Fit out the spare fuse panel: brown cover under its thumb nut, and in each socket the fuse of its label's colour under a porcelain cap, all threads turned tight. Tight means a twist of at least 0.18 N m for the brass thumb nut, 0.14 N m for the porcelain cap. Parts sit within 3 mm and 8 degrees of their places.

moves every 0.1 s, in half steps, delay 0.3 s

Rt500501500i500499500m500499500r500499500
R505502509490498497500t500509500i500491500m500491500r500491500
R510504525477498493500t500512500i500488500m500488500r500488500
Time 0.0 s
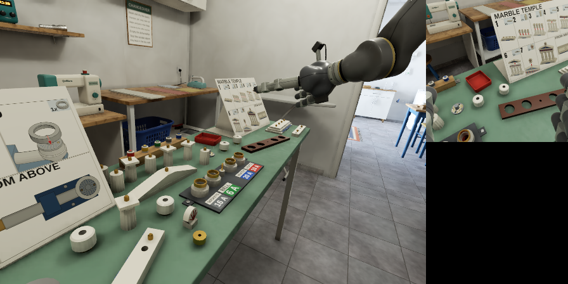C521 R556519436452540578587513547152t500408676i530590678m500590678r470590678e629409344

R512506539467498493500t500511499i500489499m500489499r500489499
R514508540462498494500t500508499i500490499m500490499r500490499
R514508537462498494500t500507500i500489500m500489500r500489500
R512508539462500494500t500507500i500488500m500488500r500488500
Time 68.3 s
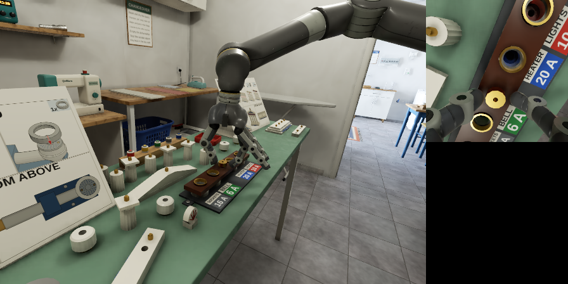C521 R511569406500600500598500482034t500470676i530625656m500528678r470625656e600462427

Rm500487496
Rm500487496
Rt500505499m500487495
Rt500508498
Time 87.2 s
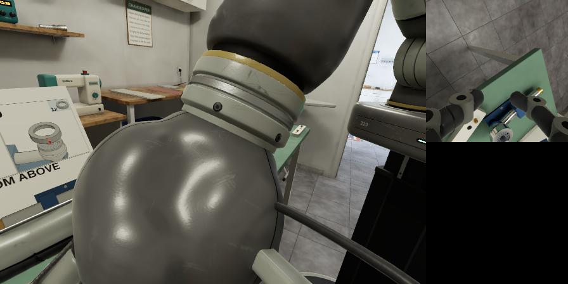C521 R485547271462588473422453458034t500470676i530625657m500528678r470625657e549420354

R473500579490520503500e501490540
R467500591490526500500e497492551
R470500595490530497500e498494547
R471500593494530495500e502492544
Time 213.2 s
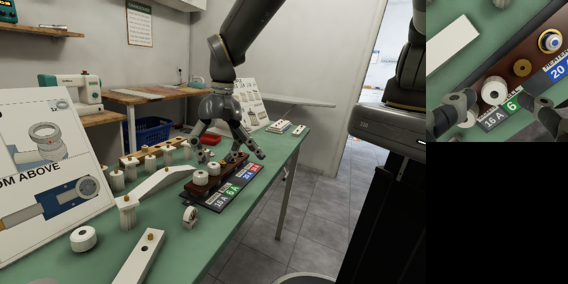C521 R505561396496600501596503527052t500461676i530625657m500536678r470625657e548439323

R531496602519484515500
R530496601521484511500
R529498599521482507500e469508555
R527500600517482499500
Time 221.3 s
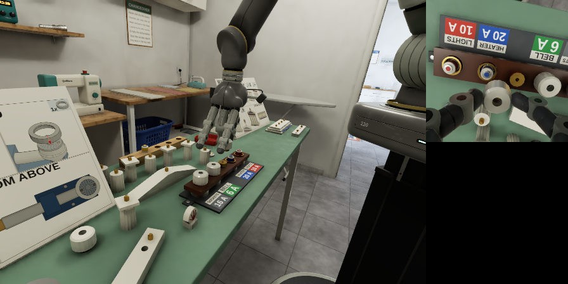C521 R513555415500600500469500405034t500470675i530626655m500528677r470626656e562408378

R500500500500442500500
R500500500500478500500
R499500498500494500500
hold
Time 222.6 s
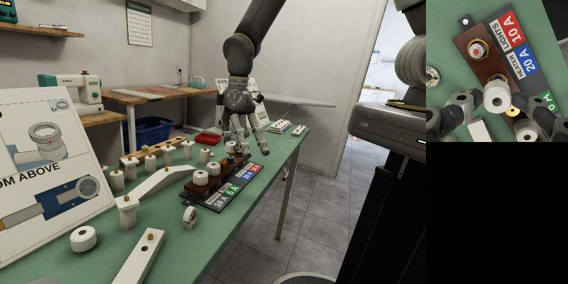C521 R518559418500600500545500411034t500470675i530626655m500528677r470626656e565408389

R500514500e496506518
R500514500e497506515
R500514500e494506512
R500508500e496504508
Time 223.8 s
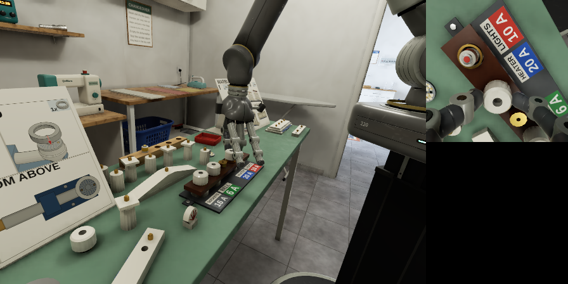C521 R518565418500600499524499403034t500471675i530626655m500528677r470626656e561411393

R501500502502606499500
R500500503502606499500
R500500503500606500500
R501500502500606500500
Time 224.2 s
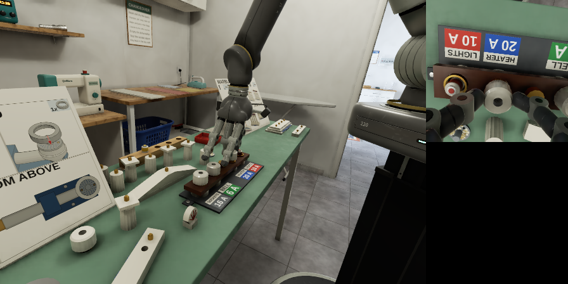C521 R518565418500600499445499416034t500472675i530626655m500529677r470626656e558412386

R502500503500606500500
R502500503502606499500e478516449
R502500503502606499500
R502500503502606499500
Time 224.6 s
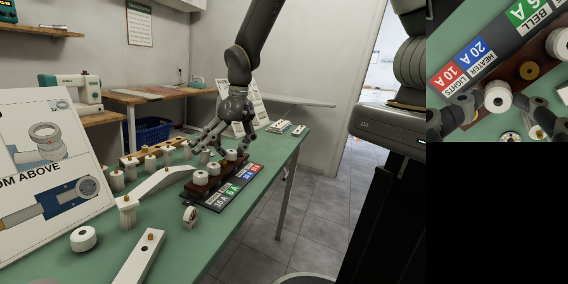C521 R518566417500600499402499482034t500472675i530626655m500529677r470626656e554414377

R502500503500606500500
R502500503500606500500e478528449
R502500503500606500500
R504500502500606500500
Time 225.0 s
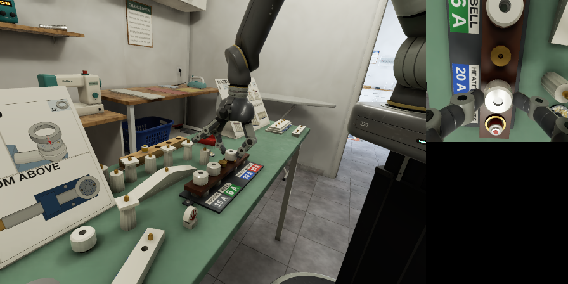C521 R518566417500600500414500551034t500472675i530626655m500529677r470626656e550417367

R505500504499606498500
R505500504499606498500e475544446
R506500501500604500500
R506500501500606500500
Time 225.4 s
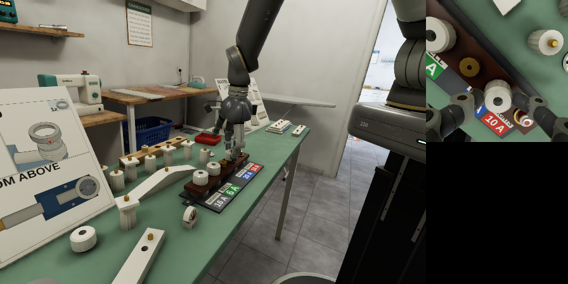C521 R518566417499600500478500598034t500471675i530626655m500529677r470626656e545424356

R506500501499606498500
R504500499499606498500
R504500499500606500500t500499500
R504500499500606500500t500498501
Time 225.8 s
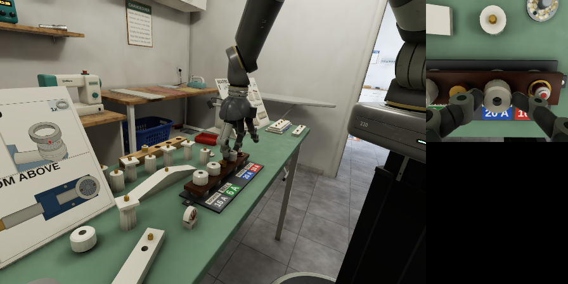C521 R518566418499600500564501577034t500470676i530626655m500528677r470626656e540433345

R502500499500606500500t500498501e485560461
R499502498500604500500t500501500
R497502500500604500500t500504499
R496500501498604501500t500507498
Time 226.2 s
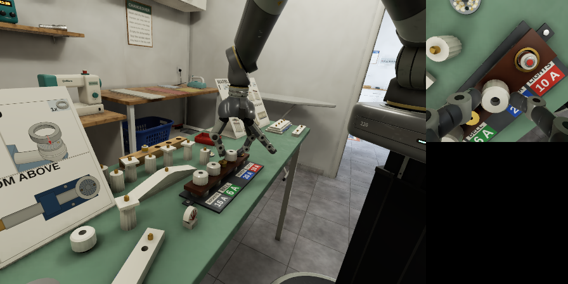C521 R518566418500600500600500506035t500467676i530626655m500525677r470626656e536444336

R497500502498606501500
R497500502500606500500e492562476
R498500504500598500500
R498500504500558500500
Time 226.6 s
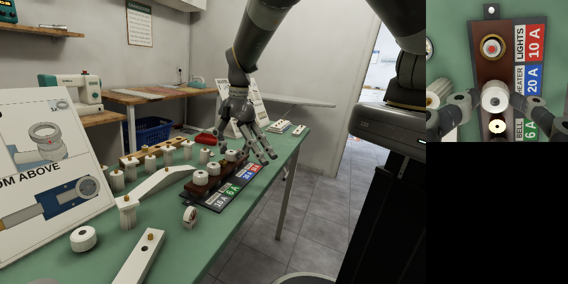C521 R518566417500600500580500440035t500467676i530626655m500525677r470626656e534457328

R498500504500520500500
hold
hold
Rt500501500i500501499m500489497
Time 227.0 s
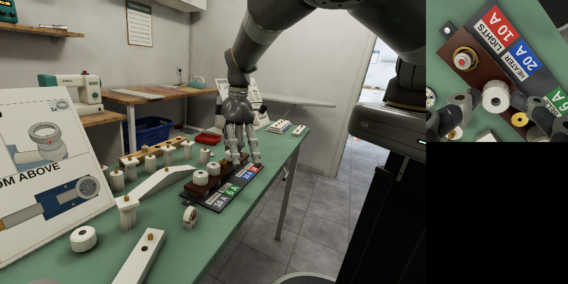C521 R518566417500600500524500403035t500468676i530626655m500526677r470626656e533468324

R500498503m500496499r500501499
Rt500499500i500501500m500501500r500501500
Rt500498500i500501500m500502500
R500498503t500496500m500503500
R500498503500496500500r500500501
R500490500500488500500r500501500
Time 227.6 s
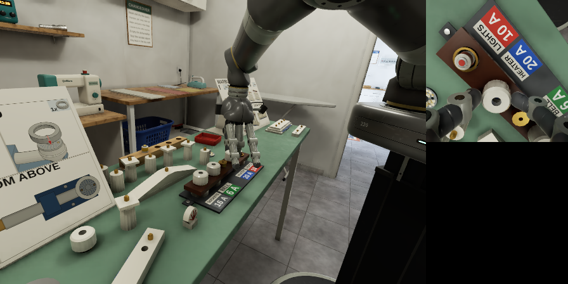C521 R518566418500600500523500403038t500467676i530626656m500529677r470625656e533468324

R500482500500472500500i500501499
R500486500500440500500
R500494500499410498500
R500498500499396498500i500501499m500501500r500499501
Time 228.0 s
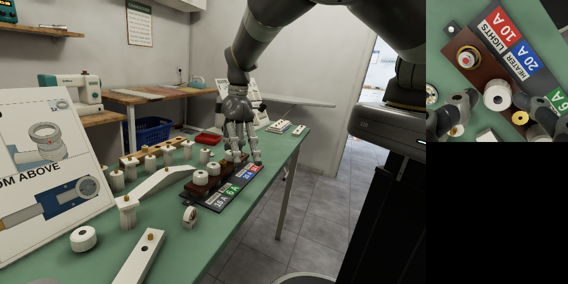C521 R518564418500600500530500405044t500464676i530625657m500531677r470626656e533466324

R500498500500394500500m500502501
R502500499501396502500e512448526
R502500499500396500500i500500499m500502501
R500498500500396500500
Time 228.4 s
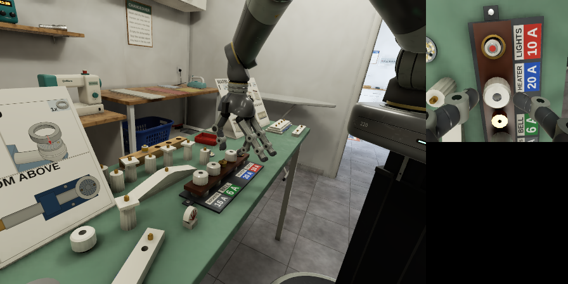C521 R518563418500600500584500445044t500464676i530625657m500531677r470626656e534455329

R498498501500396500500i500502498m500501500
R500500500500396500500i500503497
R502500499500396500500i500503497
R500498500500396500500i500505496
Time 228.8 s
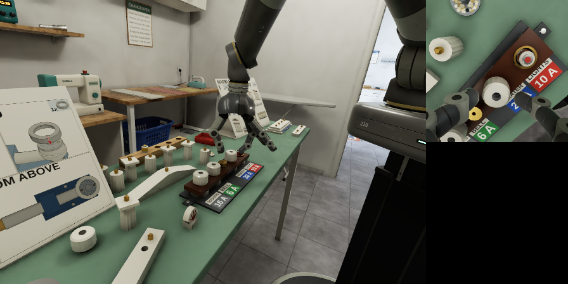C521 R518563418500600500597500523046t500464676i530621660m500533678r470625657e537442336

R500498500500396500500i500503497e521456540
R500498500501396502500
R502500499500396500500i500504496
R502498499500396500500i500503497
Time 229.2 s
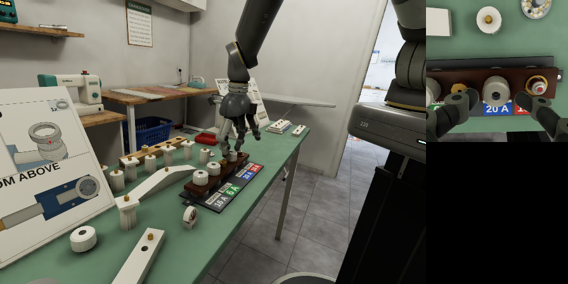C521 R518563418500600500551500586047t500464676i530621660m500534678r470625657e542431346

R500498500500396500500i500503497
R500500500500396500500i500503497
R500500500500396500500i500503497e519476544
R500498500500396500500i500503497
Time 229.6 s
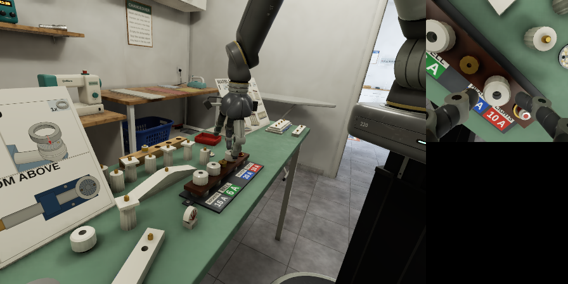C521 R518563418500600500482500598047t500464676i530620661m500534678r470625657e547422356

R502500499500396500500i500503497
R500500500500396500500i500503497
R501498502500396500500i500503497
R500498500500396500500i500504496
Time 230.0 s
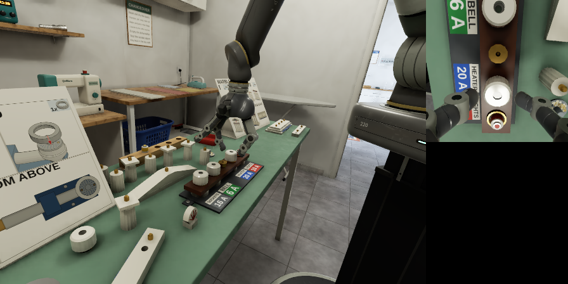C521 R518563418500600500416500555047t500464676i530618663m500534678r470625657e552416367

R500500500500396500500e515490532
R500500500500396500500i500506495
R500500500500396500500
R501498502500396500500
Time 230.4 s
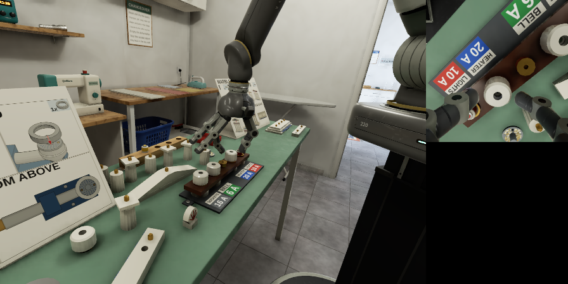C521 R518563418500600500406500467047t500464676i530615665m500534678r470625657e556412377

R502500499500396500500i500505496
R499500498500396500500i500505496
R500502500500402500500i500505496
R500510500500430500500i500504496
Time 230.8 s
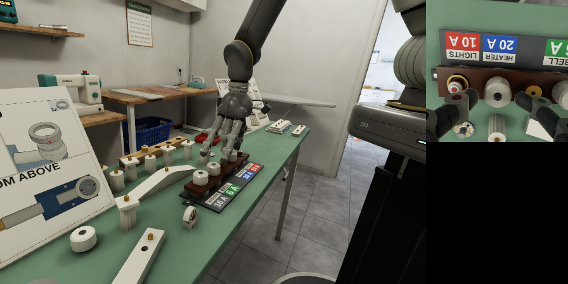C521 R518563418500600500459500409047t500464676i530618663m500534678r470625657e560410384

R500518500500462500500i500503497
R500514500500484500500
hold
hold
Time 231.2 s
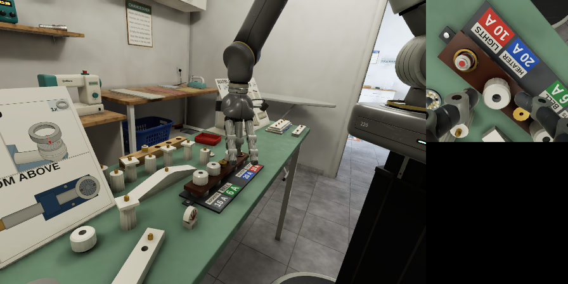C521 R518564417500600500520500402047t500464676i530623659m500534678r470625657e562410391

hold
Rt500505500m500496500
R500500497t500506500m500495500
Rm500495500
Rt500502500m500495500
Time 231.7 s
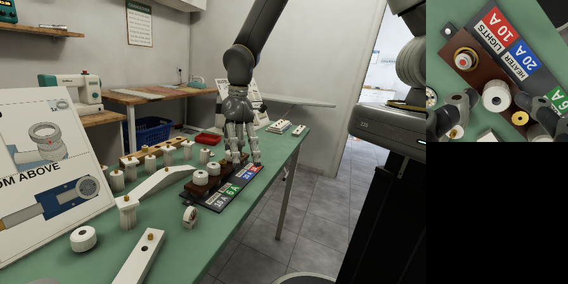C521 R518565417500600500524500403047t500464676i530624657m500534678r470625657e562411393

Rt500500499m500495500
R502500499m500495500
Rt500506498i500499501m500494498r500499501
Rt500516496i500494505m500482494r500495504
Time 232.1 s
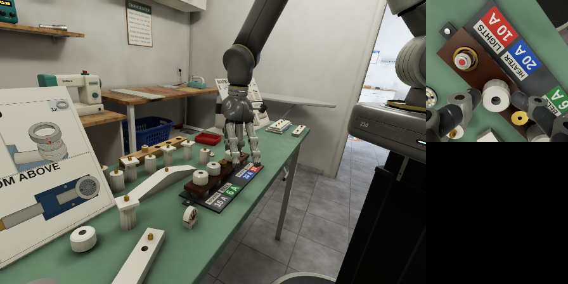C521 R518565417500600500524500403038t500467676i530624657m500528678r470625657e562411393

Rt500524492i500493506m500470487r500493506
Rt500525491i500492506m500468485r500493506
Rt500525491i500492506m500467485r500492506
Ri500492506r500492506
Ri500492505m500467486r500492506
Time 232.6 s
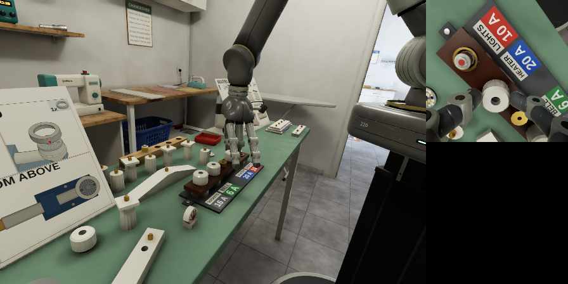C521 R518566417500600500524500403034t500468676i530622659m500526678r470622659e562411393

Ri500492505r500492505
Ri500492505r500492505
Ri500492505r500493504
Ri500509494r500509494
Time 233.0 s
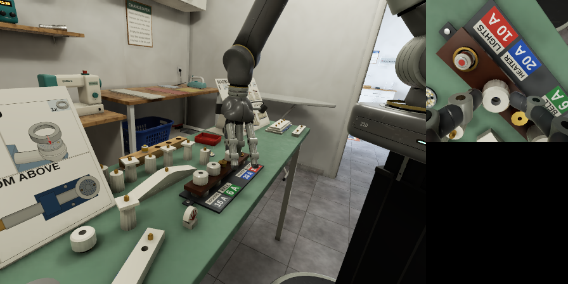C521 R518566417500600500524500403033t500469675i530611667m500526677r470612667e561411393

Ri500513492r500513491
hold
Ri500512491r500511491
Ri500506495r500510491
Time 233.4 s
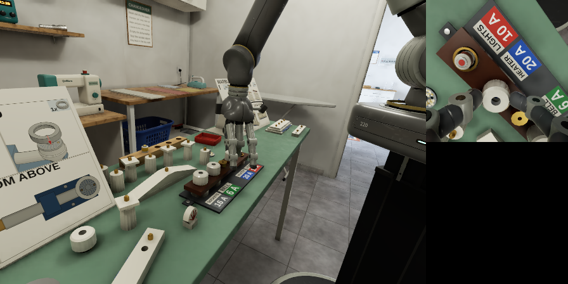C521 R518566417500600500524500403033t500469675i530603672m500526677r470605672e561411393

hold
Ri500504496
Ri500504496
hold
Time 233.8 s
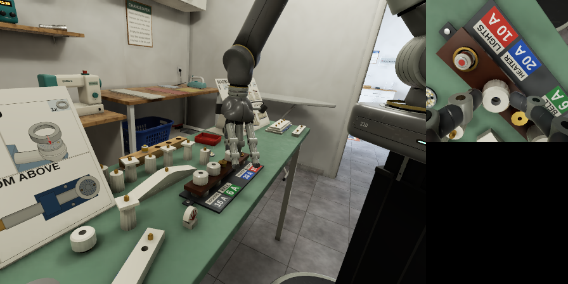C521 R518566417500600500524500403033t500469675i530621661m500526677r470622659e561411393

hold
R500498500500546500500e491500479
R500498500500590500500
R500500500500606500500
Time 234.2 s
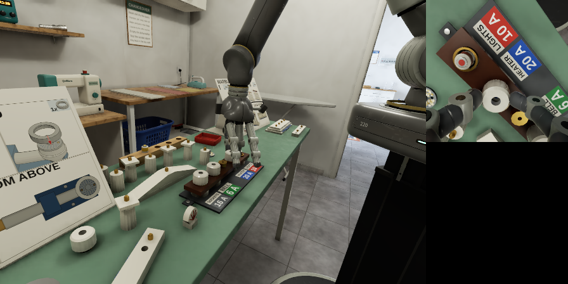C521 R518566417500600500524500403033t500469675i530625657m500526677r470626655e561411393

R500500500501606502500
R500498500500606500500
R501498502500606500500e481508456
R501500502500606500500
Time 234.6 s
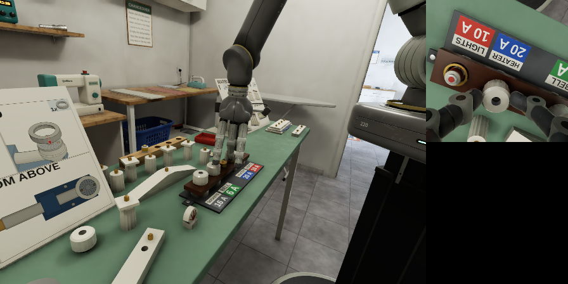C521 R518566417500600499471499404033t500470675i530626656m500526678r470626655e559412388

R501500502502606499500
R502498503502606499500
R502500503500606500500
R502500503500606500500
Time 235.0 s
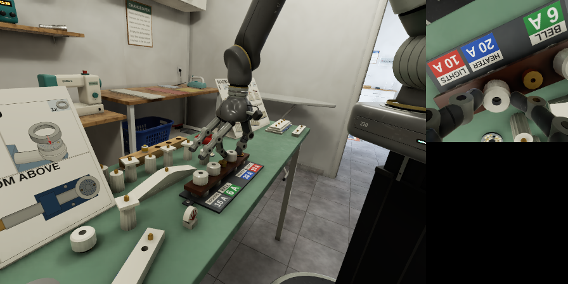C521 R518566417499600499410499457033t500470675i530626656m500526678r470626655e555413379

R502498503499606498500e478522449
R504500502500606497500
R505500504502604499500
R507498502500604500500
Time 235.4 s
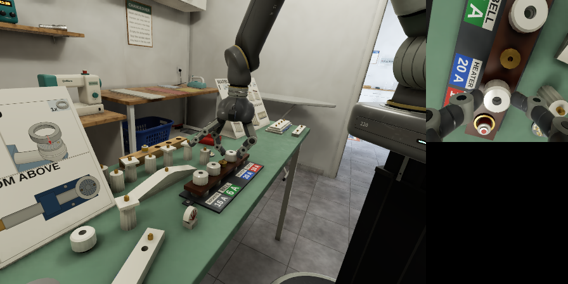C521 R517566417499600500407499537033t500471675i530626656m500527678r470626655e551416370

R507500502499606498500
R506500501499606498500
R507498499500606500500e479542443
R507500499499606498500
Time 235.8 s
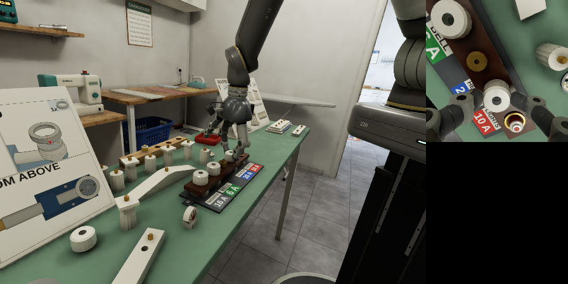C521 R517566417499600500463500593033t500470675i530626656m500527678r470626655e546422359

R507500499499606498500
R507500499499606498500
R506500498499606498500
R506500498500604500500
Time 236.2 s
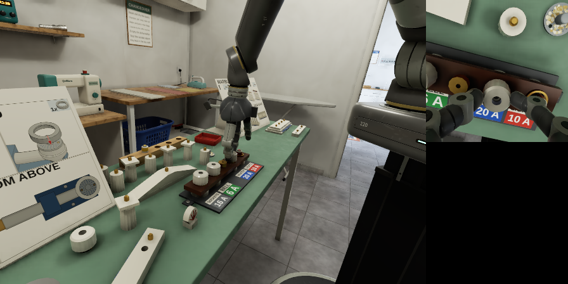C521 R517566418499600500543500590033t500470675i530626656m500526678r470626655e541431347

R506500498500606500500
R505498496498606501500
R505500496497606500500
R505500496499606498500e489560466
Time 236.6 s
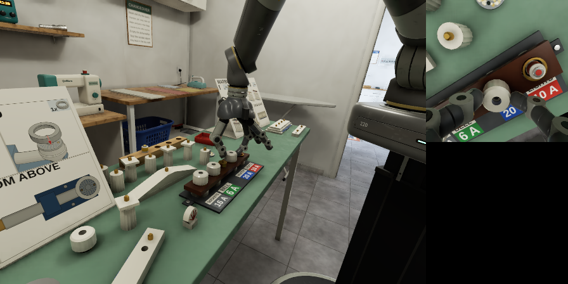C521 R518566418500600500595500531033t500470676i530626656m500526678r470626655e537442337

R503498498500606500500
R502500496500606500500
R503500498498600501500
R502498499498576501500
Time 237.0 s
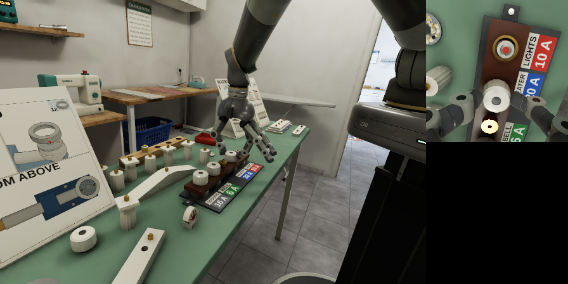C521 R518566418500600500587500451033t500470676i530626656m500526678r470626655e534454330

R502498499500548500500
R500498497500524500500
hold
hold
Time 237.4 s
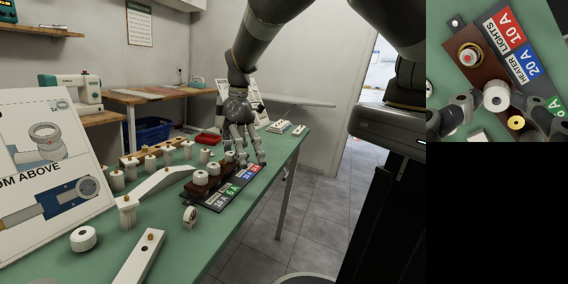C521 R518566418500600500534500406033t500470676i530626656m500526678r470626655e533465325

Rt500518494m500474490
Rt500506498m500491497
Rt500499500m500501500
Rt500498500m500502500
Rt500497500m500503500
R499496498t500497500m500503500
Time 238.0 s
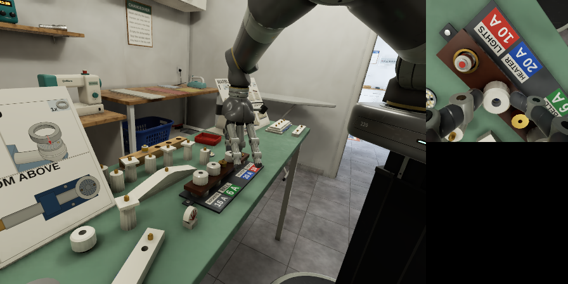C521 R519566418500600500525500403033t500470676i530626656m500526678r470626655e533467325

R500484500t500493500m500508500r500499501
R500470497501498502500t500492500i500499501
R491466485506492511500t500496500m500505500
R477466467509486521500t500499500
